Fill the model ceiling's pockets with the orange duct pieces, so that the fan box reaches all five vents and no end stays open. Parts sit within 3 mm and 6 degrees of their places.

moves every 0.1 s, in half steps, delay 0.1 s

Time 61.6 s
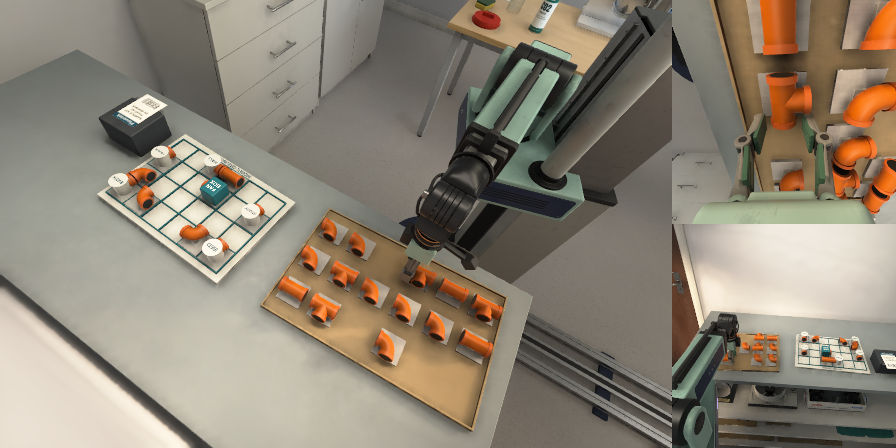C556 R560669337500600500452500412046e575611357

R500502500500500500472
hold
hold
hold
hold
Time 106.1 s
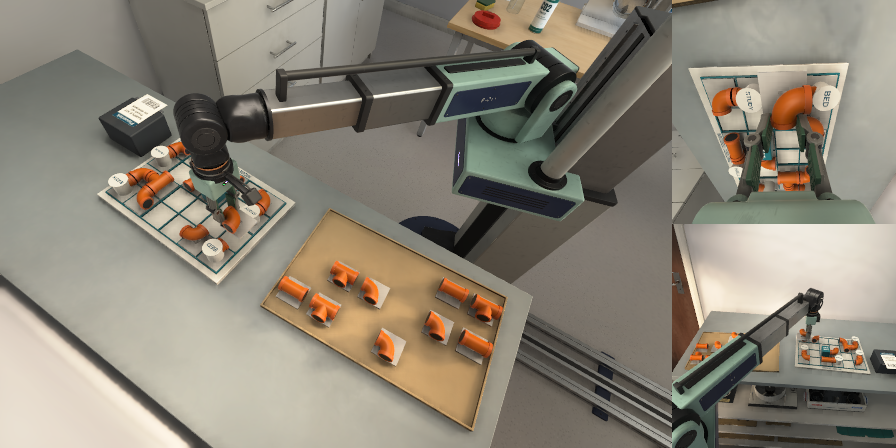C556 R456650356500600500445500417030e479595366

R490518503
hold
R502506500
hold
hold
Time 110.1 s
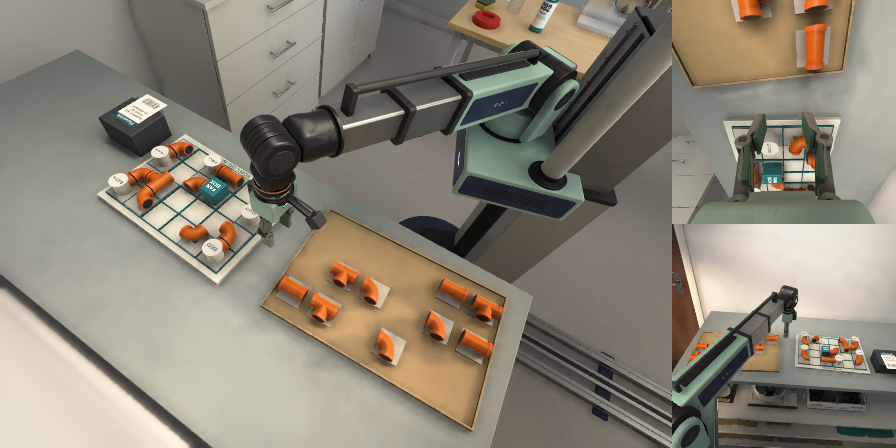C556 R491646341499600500447500415046e515592353

R622496447
R622500447
R622502447500498498500
R622504447
R622506447500496500500
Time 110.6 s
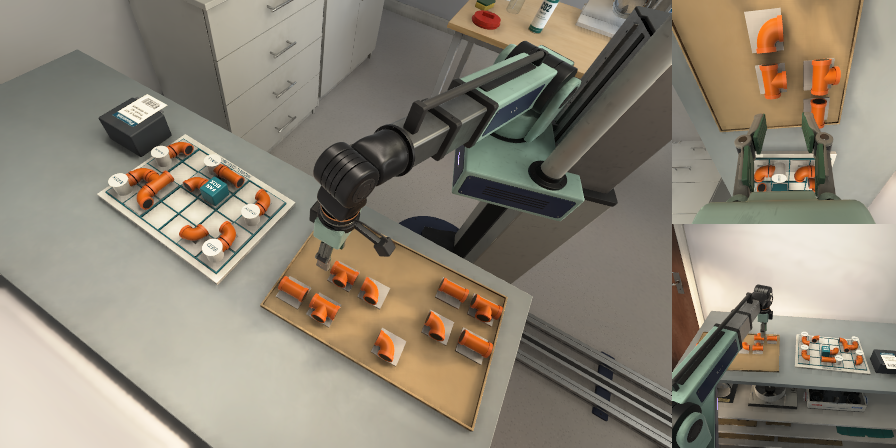C556 R516646330500600500448500415046e535592346

R622510447
R622512447498496498500
R620516447
R618520447500498498500
R612526450500498500500
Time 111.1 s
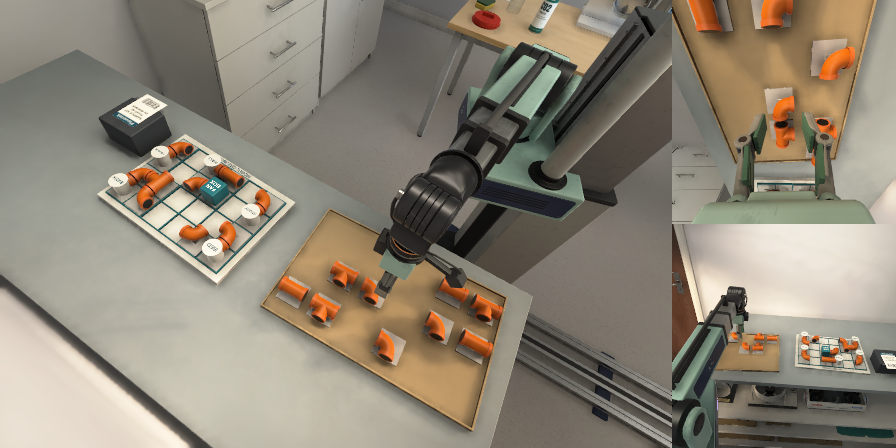C556 R544648317500600500450500413046e559594337

R601532456
R576538467498498498500
R550540479500498498500
R525532488
R511524494
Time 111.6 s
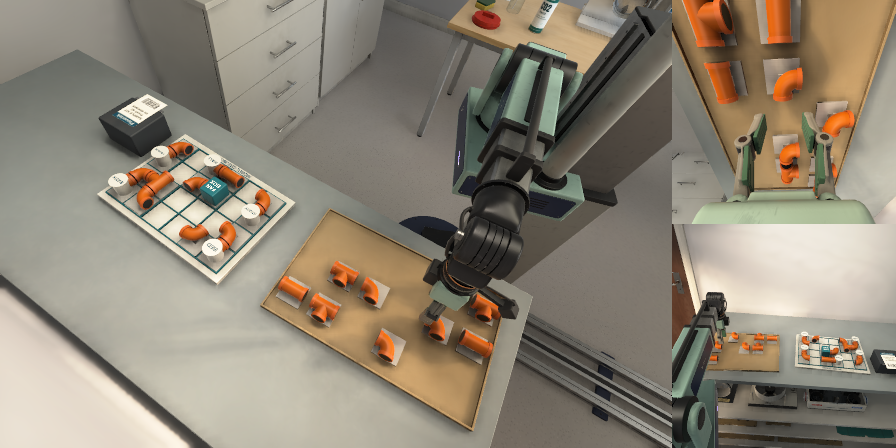C556 R565656308499600500452500412046e577601330

hold
R500506500
hold
hold
hold
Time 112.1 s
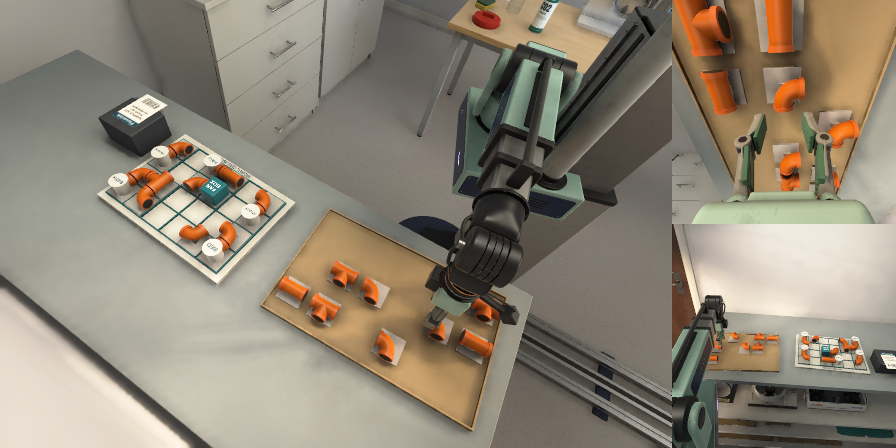C556 R566659308500600500452500412046e578603330

R500508500
R500518502
R498530502
R498536502
R500536500
R500532500
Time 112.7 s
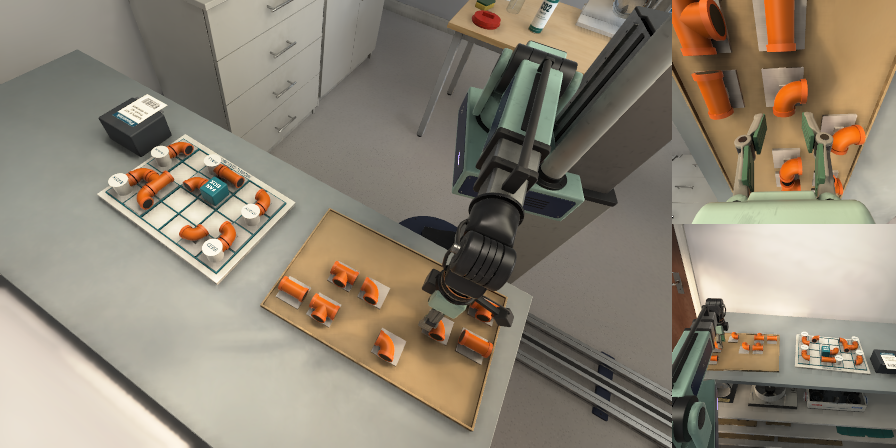C556 R566664308500600500452500412046e577608330

R500526500
R500516500
R500510500
hold
hold
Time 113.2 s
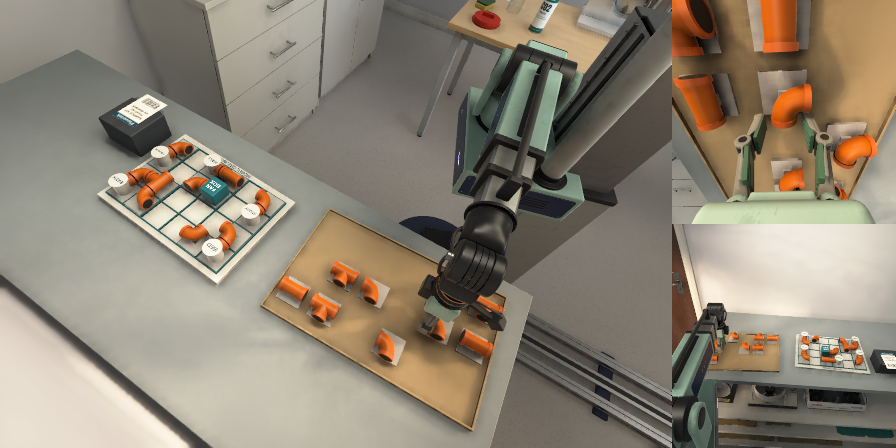C556 R566669308500600500452500412046e577611330

hold
R500500500500500500472
hold
hold
hold
hold
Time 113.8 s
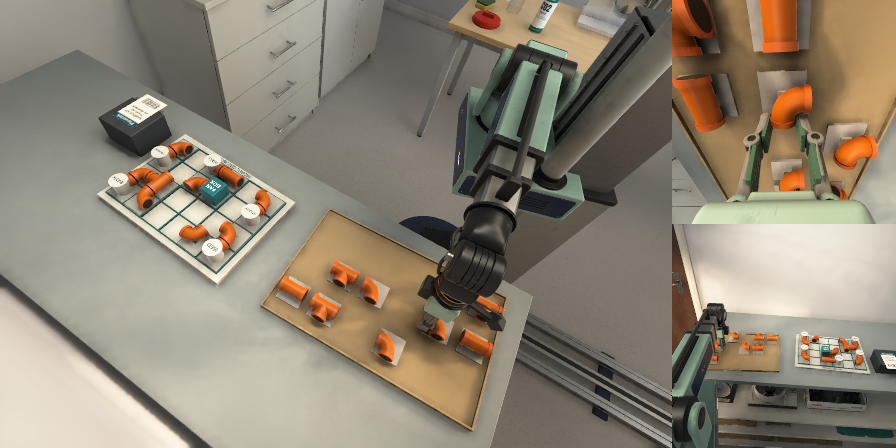C556 R566669308500600500452500412030e577611330

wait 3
R500488500
R500474500
R500452500
R498438500500502500500
R489434506500508500500
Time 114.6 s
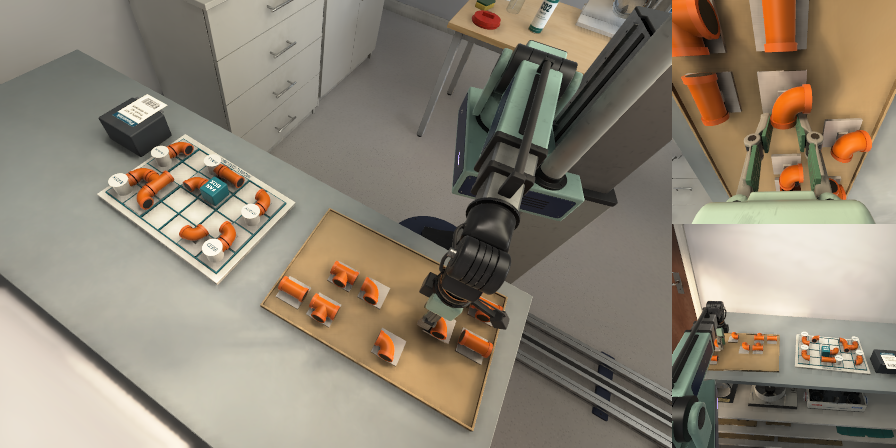C556 R566665308500600500452500412030e577608330

R475442512500516500500
R458452520500528500500
R447460526500536500500
R439468529500542500500
R436474531500544500500
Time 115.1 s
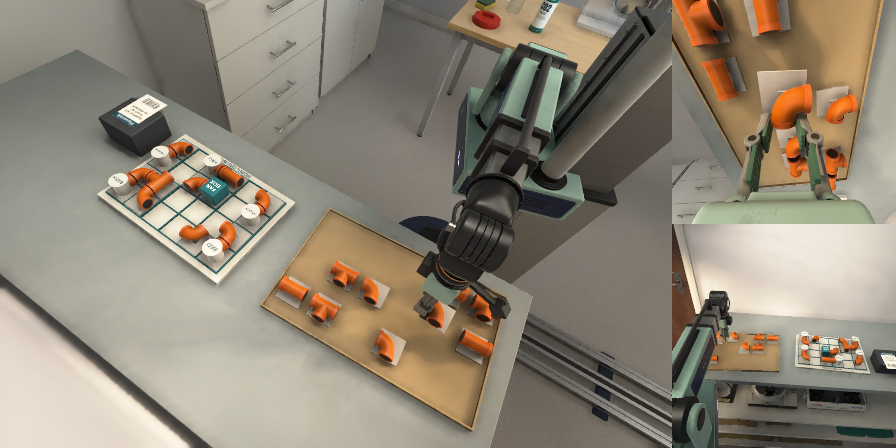C556 R558651312500600500436500423030e570596334

R434480531500544500500
R434482531500544500500
R434482531500544500500
R434484531500546502500
R434488533502546502500
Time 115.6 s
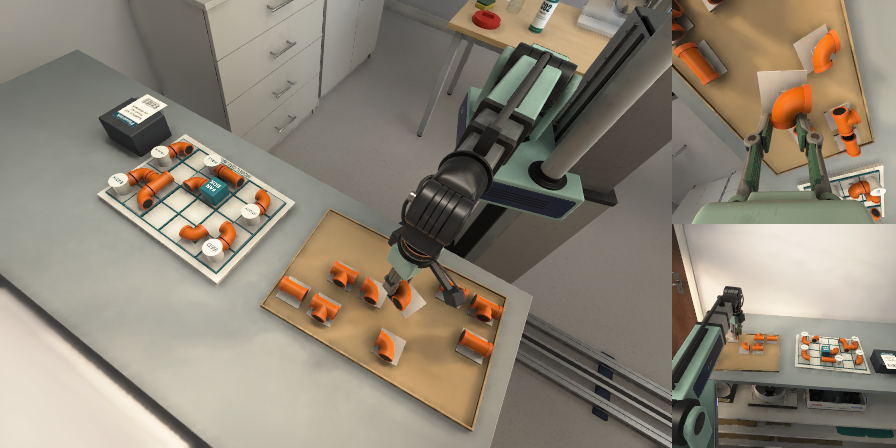C556 R545647318500600500416500446030e559593338

R434490533502546500500
R434490531500544500500
R434490531500544500500
R434492531500544502500
R434492531500544502500
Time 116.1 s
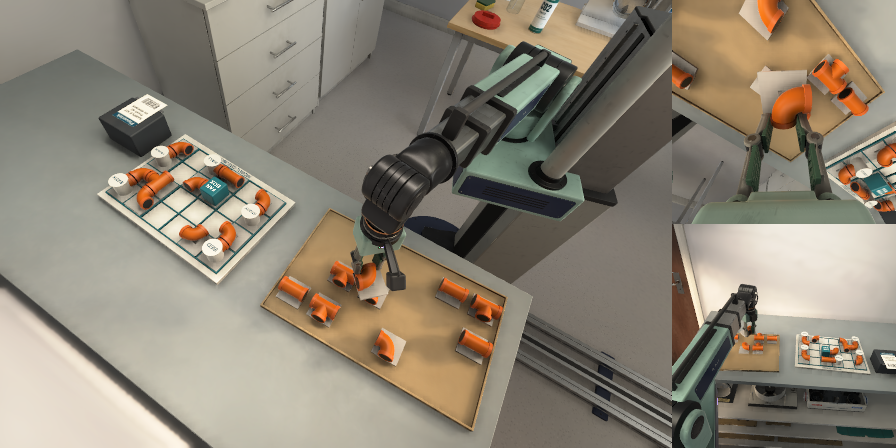C556 R528644326500600500401500483030e544590345

R434494531500546500500
R434494531500546500500
R434494531500546500500
R434494531500544500500
R434496531500544500500
